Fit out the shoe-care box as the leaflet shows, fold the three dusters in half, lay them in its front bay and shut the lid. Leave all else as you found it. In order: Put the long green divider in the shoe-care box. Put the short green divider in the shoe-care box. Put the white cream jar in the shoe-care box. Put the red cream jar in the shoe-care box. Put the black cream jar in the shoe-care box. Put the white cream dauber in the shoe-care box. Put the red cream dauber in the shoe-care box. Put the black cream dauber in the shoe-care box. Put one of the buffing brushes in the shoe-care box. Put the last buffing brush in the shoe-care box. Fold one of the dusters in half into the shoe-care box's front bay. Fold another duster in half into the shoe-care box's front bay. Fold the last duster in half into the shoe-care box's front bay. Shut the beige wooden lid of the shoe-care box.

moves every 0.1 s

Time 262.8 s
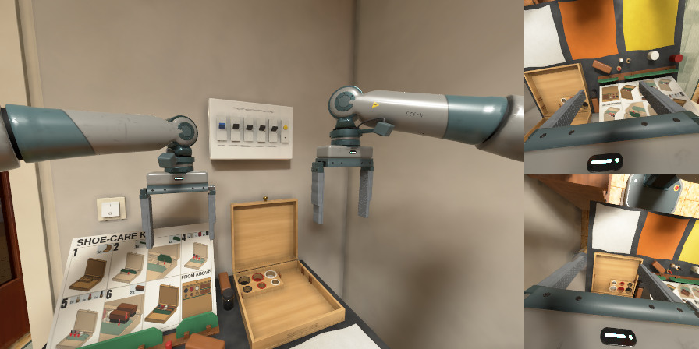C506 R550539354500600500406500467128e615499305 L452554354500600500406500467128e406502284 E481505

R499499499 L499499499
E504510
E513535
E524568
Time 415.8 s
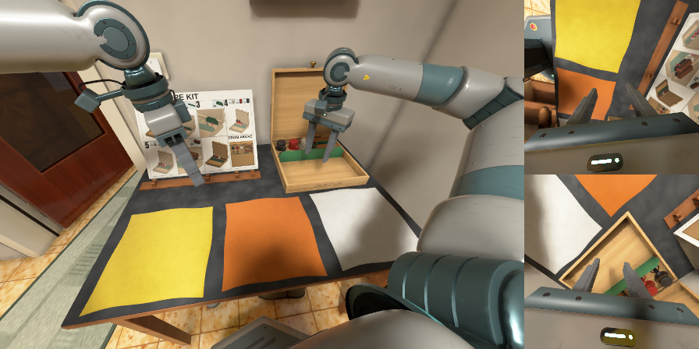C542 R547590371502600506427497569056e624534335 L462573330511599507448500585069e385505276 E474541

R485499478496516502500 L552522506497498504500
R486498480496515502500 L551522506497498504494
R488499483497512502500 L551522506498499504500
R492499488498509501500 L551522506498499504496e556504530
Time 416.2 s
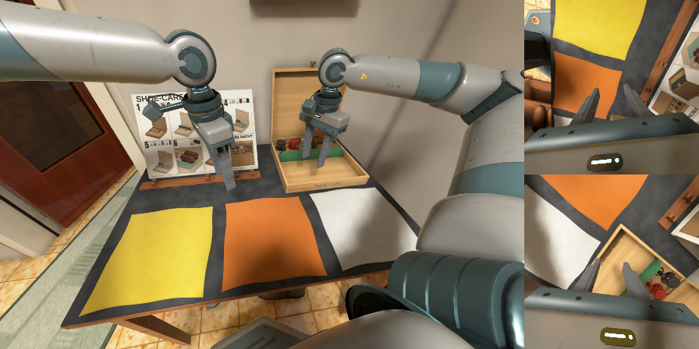C542 R542589364500600501441499581053e622531336 L480581332506600504446500584058e402505288 E474541

L550521506498498504500
R498499496 L547519505498498504500
L537515504499499503500
L526510502499499502500
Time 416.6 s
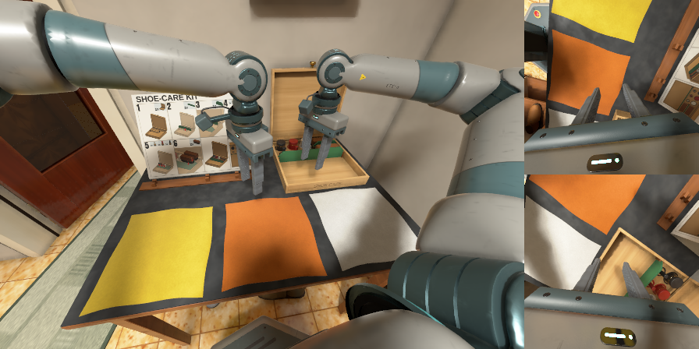C542 R541590363500600500444500583053e621531336 L495588335501600501444500583054e419507296 E474541

L514505501
L506502499500500500497
L502500499501500500497
hold
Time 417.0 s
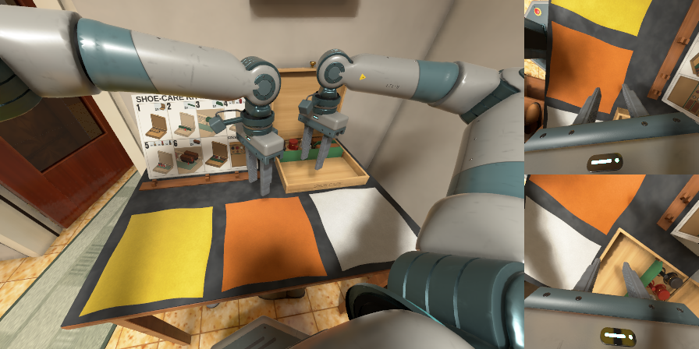C542 R541590363500600500444500583053e621531336 L499590335500600500444500583051e424508298 E474541

L500499499
L499499499500500500500
L499499499
hold
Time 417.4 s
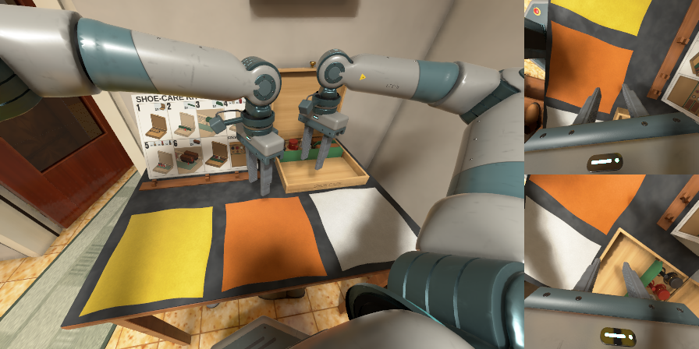C542 R541590363500600500444500583053e621531336 L499590335500600500444499583051e424507298 E474541

hold
hold
hold
L498499498
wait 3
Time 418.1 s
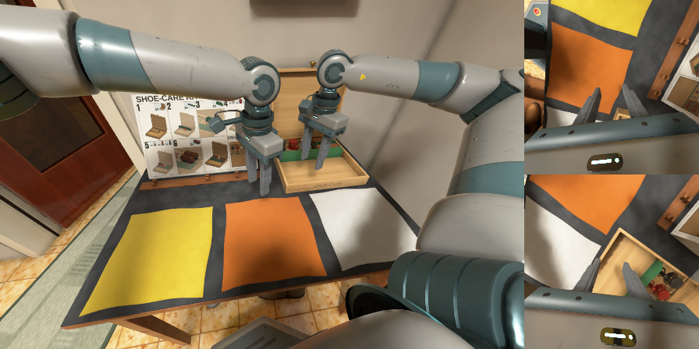C542 R541590363500600500444500583053e621531336 L499590335500600500444500583051e423507298 E474541

hold
B500500497
B499500486
B497501470
B495502455
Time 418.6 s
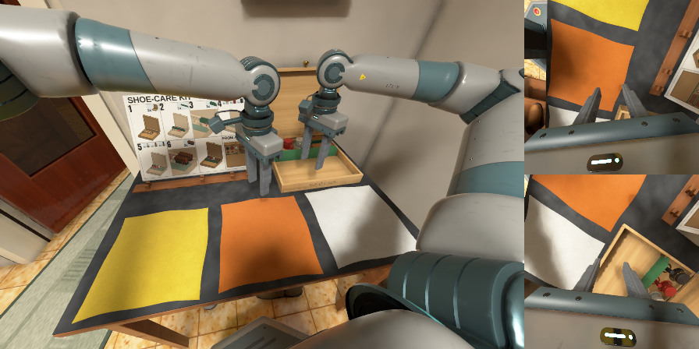C542 R541590363500600500444500583053e622531336 L499590335500600500444500583051e424507298 E474541

B495502444
B494502436
B494502431
B494503430
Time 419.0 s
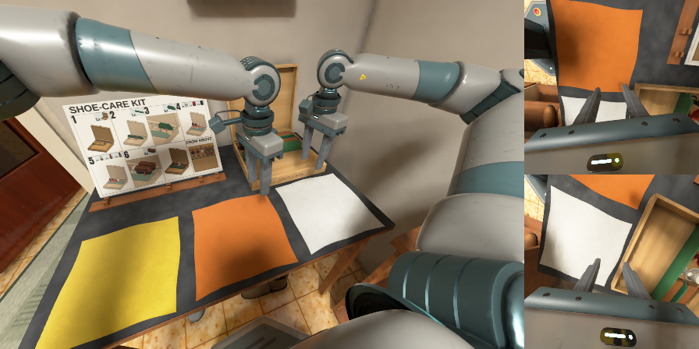C542 R541590363500600500444500583053e622531336 L499590335500600500444500583051e423507298 E474541

L499499499 B494503434
B494502442
B496501452
B497501465
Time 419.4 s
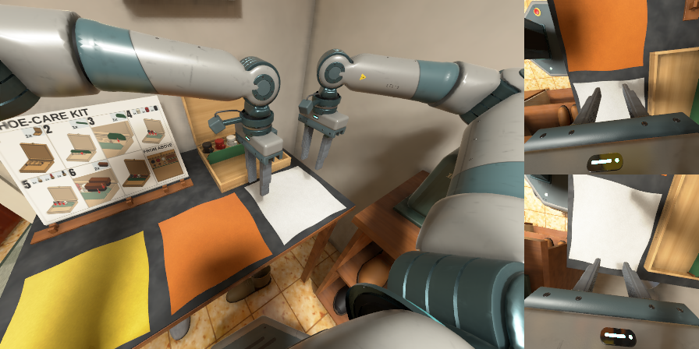C542 R541590363500600501444499583053e621531337 L498590335500600500444499583051e423508298 E474541

B498501481
hold
hold
hold
